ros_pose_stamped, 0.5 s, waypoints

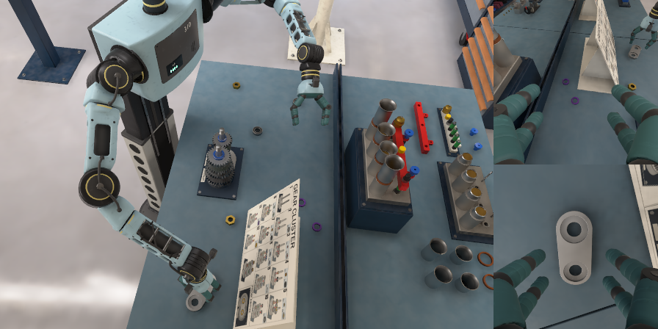R 458 -457 930, 0 1 -100, 100 -2 0, 67, tips 19 -42 131, 19 42 131, -19 41 131, -19 -42 131. L 521 130 1164, 42 -70 -57, -86 -52 0, 80, tips 19 48 131, 19 -48 131, -19 -48 131, -19 48 131. Base. Camera 711 -687 2113, -25 49 -83, 87 50 3
right_pose: {position: {x: 0.4578, y: -0.4574, z: 0.9305}, orientation: {x: -0.716, y: -0.698, z: -0.004, w: 0.001}}
right_gripper: {position: 0.0670}
right_thumb: {thumb_x: 0.0186, thumb_y: -0.0416, thumb_z: 0.1311}
right_index: {index_x: 0.0186, index_y: 0.0416, index_z: 0.1312}
right_middle: {middle_x: -0.0186, middle_y: 0.0413, middle_z: 0.1313}
right_ring: {ring_x: -0.0186, ring_y: -0.0417, ring_z: 0.1314}
left_pose: {position: {x: 0.5208, y: 0.1302, z: 1.1636}, orientation: {x: 0.773, y: -0.435, z: 0.402, w: 0.227}}
left_gripper: {position: 0.0796}
left_thumb: {thumb_x: 0.0189, thumb_y: 0.0479, thumb_z: 0.1307}
left_index: {index_x: 0.0186, index_y: -0.0479, index_z: 0.1309}
left_middle: {middle_x: -0.0186, middle_y: -0.0479, middle_z: 0.1308}
left_ring: {ring_x: -0.0186, ring_y: 0.0475, ring_z: 0.1310}
base: {forward: 0.0000, left: 0.0000, turn_left: 0.000}

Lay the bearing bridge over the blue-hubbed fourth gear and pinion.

right_pose: {position: {x: 0.4562, y: -0.4589, z: 0.8907}, orientation: {x: -0.714, y: -0.700, z: 0.001, w: 0.002}}
right_gripper: {position: 0.0674}
right_thumb: {thumb_x: 0.0186, thumb_y: -0.0419, thumb_z: 0.1311}
right_index: {index_x: 0.0186, index_y: 0.0419, index_z: 0.1312}
right_middle: {middle_x: -0.0186, middle_y: 0.0418, middle_z: 0.1313}
right_ring: {ring_x: -0.0186, ring_y: -0.0420, ring_z: 0.1314}
left_pose: {position: {x: 0.5203, y: 0.1298, z: 1.1639}, orientation: {x: 0.772, y: -0.436, z: 0.402, w: 0.227}}
left_gripper: {position: 0.0801}
left_thumb: {thumb_x: 0.0190, thumb_y: 0.0479, thumb_z: 0.1306}
left_index: {index_x: 0.0186, index_y: -0.0482, index_z: 0.1307}
left_middle: {middle_x: -0.0186, middle_y: -0.0480, middle_z: 0.1307}
left_ring: {ring_x: -0.0186, ring_y: 0.0481, ring_z: 0.1308}
base: {forward: -0.0001, left: 0.0000, turn_left: 0.000}
